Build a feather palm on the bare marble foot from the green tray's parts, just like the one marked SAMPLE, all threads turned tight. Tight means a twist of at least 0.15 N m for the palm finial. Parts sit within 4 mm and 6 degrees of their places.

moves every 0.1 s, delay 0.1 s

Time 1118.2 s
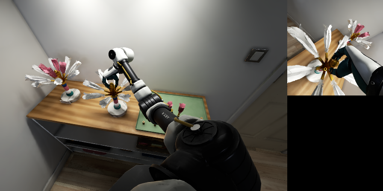C546 R455625392500600500400500497031t515524624i524570625m506570625r490541566l479539560e514601329 E454546

hold
Rt500505500i500495500m500495500
R500498499
Rt500505500i500495500m500495500
R499498499501501500500t500502500i500494500m500500499
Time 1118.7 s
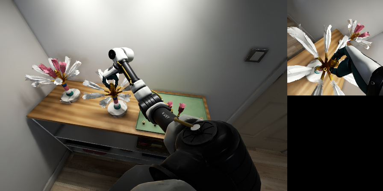C546 R455625392500600500400500497024t515528625i524566626m506567626r490541566l479539560e514601329 E454546

R500498499501507500500t501515496i499492498m500493497r500500499l500501499
R500498498500514500500t503531488i498486495m499486494r500500497l501500497
R500498498500518500500t504537483i497483493m499483493
R499498499500519500500t504529488i497486495m499487495r500500497l501500497
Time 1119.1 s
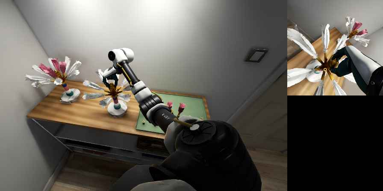C546 R455625392500600500400500510020t515530624i524564625m506565624r490541564l479539558e515604327 E454546

R499498499500519500500t504529488i497485495m500486495r499500497l501500497
R499498499500519500500t504531487i497484494m500485494
R499498499500519500500t504535484i497482493m499483493r500500497l500500498
R499498499500519499500t505539481i496480492m499481492r500501497l500500498
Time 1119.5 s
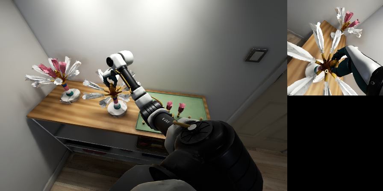C546 R455625393500600500407500537019t515530624i524564625m507564625r490540561l479539555e515609323 E454546

R499498499501518499500t506541479i496480492m499480491
R499498499501518500500m500481491r500501497l500501498
R500498499500519500500
R500498499500519500500
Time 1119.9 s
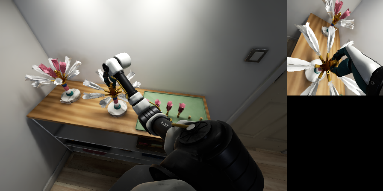C546 R455625393500600500420500560019t515530624i524563625m507564625r490541558l479540552e513612319 E454546

R499498499500519499500r499501499l500501499
R499498499500518499500
R499498499500518500500
R499498499500519500500
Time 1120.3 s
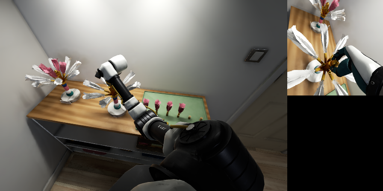C546 R455625393500600500438500579019t515530624i524563625m507564625r490542556l478541551e508614315 E454546

R499498499500519500500
R499498499500518500500
R499498499500519500500
R499498500500519499500
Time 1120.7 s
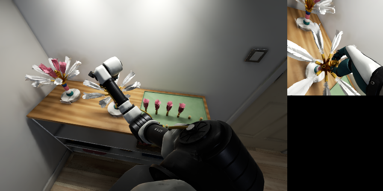C546 R455625393500600500462500592019t515530624i524563625m507564625r490542556l478541551e502614311 E454546

R499498500500518499500
R499498499500519500500
R500498499500519500500
R499498500500519500500
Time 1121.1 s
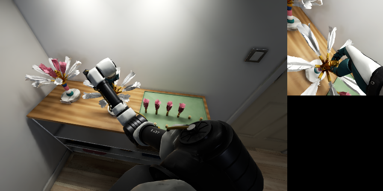C546 R455625393500600500488500599019t514530624i524563625m507565625r490542556l478541551e497613309 E454546

R499498500500518499500
R500498499500518499500
R500498499500519500500
R500498500500519500500t510541479m498479490r500501499l500501500
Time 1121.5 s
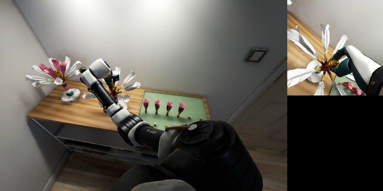C546 R455625393500600500518500598019t512530624i524562625m507565625r490542556l478541551e492610309 E454546

R500497500500519500500
R500497500500518500500
R501497500500514500500
R501497499500509499500
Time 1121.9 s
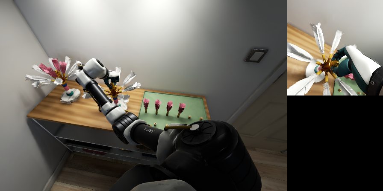C546 R455625393500600500539500592018t512530624i524562625m506565625r490543556l478542551e488606309 E454546

R501497499500507499500t512541478
R501498499500507500500
R500498498500499500500
hold
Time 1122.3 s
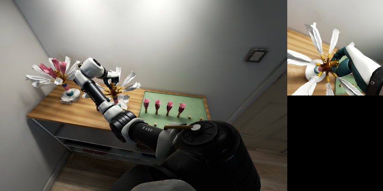C546 R455625393500600500548500588018t512530624i524562625m506565625r490543556l478542551e487605309 E454546

hold
hold
hold
R500498499500506500500
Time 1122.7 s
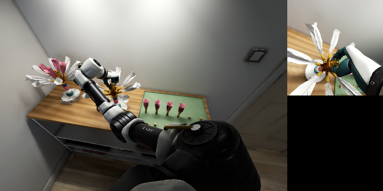C546 R455625393500600500545500590018t513530624i524563625m505565625r490543556l478542551e487606309 E454546

R500498499500511500500
R500498499500513500500
R500498499500514500500t512540479i497480492
R500498499500514500500
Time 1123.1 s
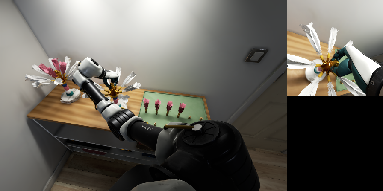C546 R455625393501600500560500580018t513531624i525562625m506565625r490543556l478542551e485602311 E454546

R500498499500513500500
hold
R500498499500503500500
hold
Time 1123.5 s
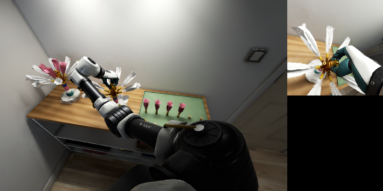C546 R455625393501600500567500574018t513531624i526562625m506565625r490543556l478542551e483599312 E454546

R500498499500500500500t513541479i495481492
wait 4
Rt509526490i497488496m500487495
R500497498t502505499i499498499m500497499
R500494498t500498500i500502500m500502500
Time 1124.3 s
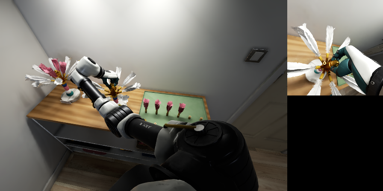C546 R455625393501600500566500575019t513530624i525562625m506565625r490543556l478542551e483599312 E454546

R500490498t500497500i500504500m500503500
R502482498500500500500t501491500i500507500m500507500r500499501l500499501
R505478499500498500500t502486500i500512500m500512500r500500503l500500503
R513475502500494501500t502489500i499510500m500508500r500499504l500499504
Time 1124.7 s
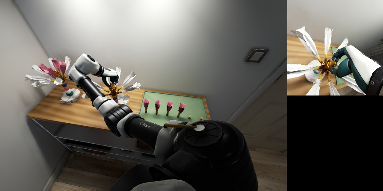C546 R456619393501600500566500575035t513522624i525570625m506573625r490542557l478541552e483598312 E454546

R522475506500491501500t501495500i499506500m500503500r500498507l501497504
R534479510501487501500t501500500l501498505
R544485513501485501500t501502500r500500503l501500503
R550491515501483500500r500500502l501501503
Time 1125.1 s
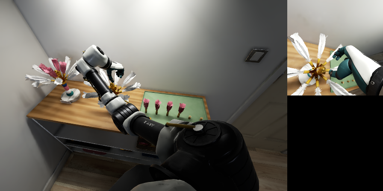C546 R469611397499600500552500585044t515517624i524576625m506576625r490541564l478539558e493603317 E454546

R552496517500483500500t500501500r500500502l501500502
R552503516500483500500
R551508515501483500500
R547516509501482500500
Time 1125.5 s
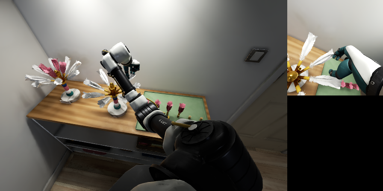C546 R490613405499600501529500596043t515518624i524576625m506576625r490541565l479539559e518609323 E454546

R543522502501482500500
R535530491500481500500
R528535482500481500500
R520538473500481500500
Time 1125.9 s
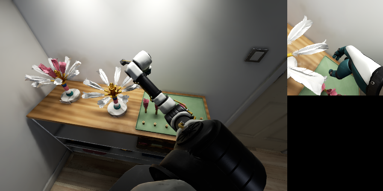C546 R506627401500600501499499600043t515518624i524576625m506576625r490541566l479539559e551611320 E454546

R514537467500482500500
R507535464499483500500
R503530466499485500500
R499521475499489500500
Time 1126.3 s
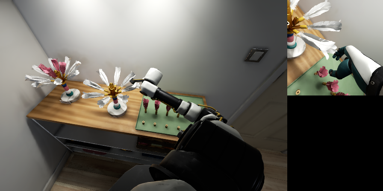C546 R509640389500600501477499597043t515518624i524576625m506576625r490541566l479539559e575605312 E454546

R498512483499493500500
R498505492500496500500
hold
hold
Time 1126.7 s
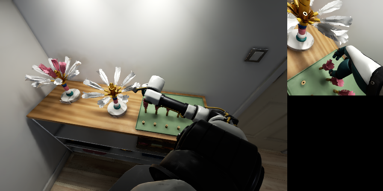C546 R509644385500600500470500596043t515518624i524576625m506576625r490541566l479539559e579604310 E454546

hold
hold
R499499499
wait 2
R498500500
hold
R499499500
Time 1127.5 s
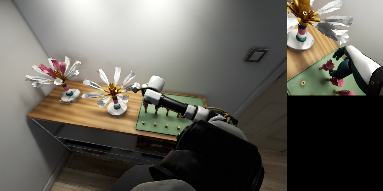C546 R509644385500600500471500596043t515518624i524576625m506576625r490541566l479539559e579604310 E454546

hold
hold
R499503500t500503500i500499500m500499500
R499508500t501509499i499496500m500496499r500500499l500500499
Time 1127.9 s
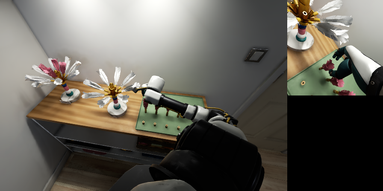C546 R509645385500600500471500596041t515519624i524575625m506575625r490541566l479539559e579605310 E454546

R499515500t500504500i500498500m500498500r500499500l500499500
R499519500t501510499i499495500m500494499r500500498l500500498
R499520500t499496500i500501500m500501500r500500501l500500501
R499517500
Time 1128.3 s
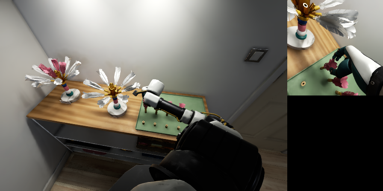C546 R509653385500600500471500596033t515524624i523572625m506572625r490540565l479539559e575611306 E454546

R499512500t499493501
R499507499
hold
hold
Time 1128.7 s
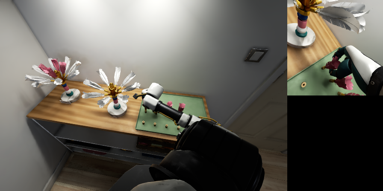C546 R509656385500600500471500596040t515519624i523574625m506574625r490540566l478539560e573614304 E454546

hold
R499499500
Rt500507500i500496500m500496500
hold
hold
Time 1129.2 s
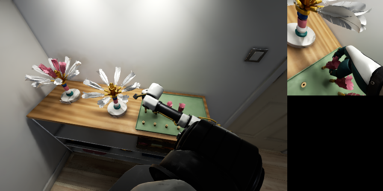C546 R509656385500600500471500596033t515524625i523571625m506571625r490540566l478539560e572614304 E454546

Rt500505500i500496501m500496501
Rt500505500i500496500m500496500
Ri500495500m500496500
Rt500500499i500494500m500495500
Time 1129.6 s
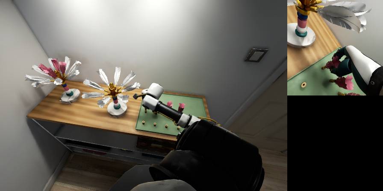C546 R509656385500600500471500596024t515528625i524567626m506567625r490540566l478539560e572614304 E454546

Rt500499500i500499500m500495500
Rm500495500
Rt501504499i500497499m500500499
Rt501511498i500494499m500499499r500500498l501500498
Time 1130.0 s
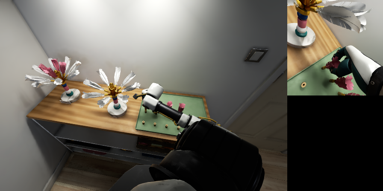C546 R509656386500600500471500596023t515527625i524565625m506564625r490540566l478539560e572614304 E454546

Rt501513497i499493499m500498499r500500497l501500497
Rm500496499
R499496499i499493498m500495498r500500497l501500497
R499493499r500500497
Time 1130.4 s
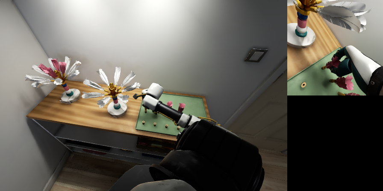C546 R509656385500600500471500596020t514529624i524564626m506564625r490540563l479539557e573614304 E454546

R500488499l501500498
R500484500r500500497l500500498
R500477503500499499500
R500471507500498498500t502511497r500501497l500500498
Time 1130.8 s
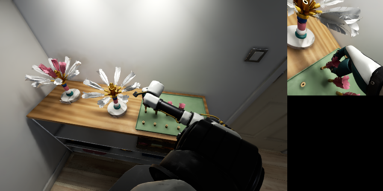C546 R509649386501600500470500595019t514529624i524563625m506563625r490540559l479539554e575609307 E454546

R498463514501497497500l500501498
R496458520502496496500i499493498r500501498
R491455523504494496500t502511497m500495499r500501498
R485454523504493496500l500501499
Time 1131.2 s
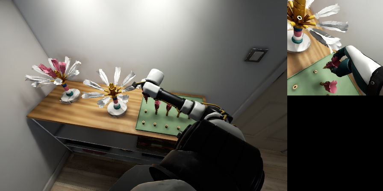C546 R508634394505600504465498594019t514530624i524563625m506563625r490541557l479540552e574603316 E454546

R479454520505492496500t502512497r500501499
R473455515505491495500m500495498r499501499l500501499
R468456508505491495500i498492498l500501499
R464458501505491496500t502513497r499501499
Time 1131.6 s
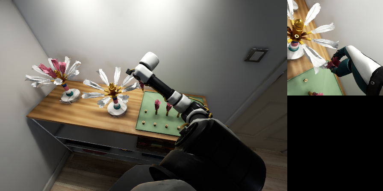C546 R496613401511599512452495587018t514529624i524563626m506563625r490542556l478542551e553607323 E454546

R461461495504491497500t503513496
R459464490504491497500r500501500
R456468488504490496500t503514496
R454472487505490496500
